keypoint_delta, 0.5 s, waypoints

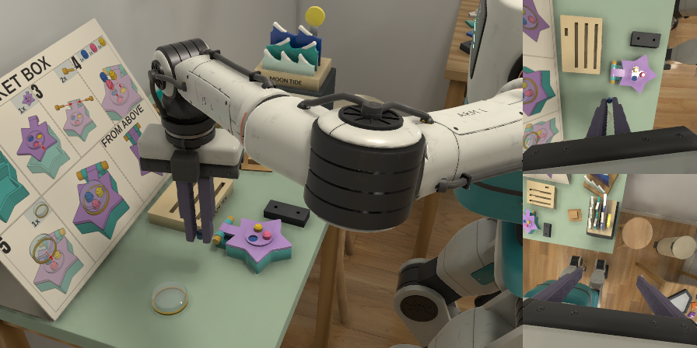R 242 305 1033, 0 100 0, 32 0 95, 128. L -94 554 604, -1 100 0, 99 0 -15, 13. Base. Camera 630, 0 60 80, 100 1 0

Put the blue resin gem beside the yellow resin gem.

R499500500 L567504526490500485514500515 B500500500
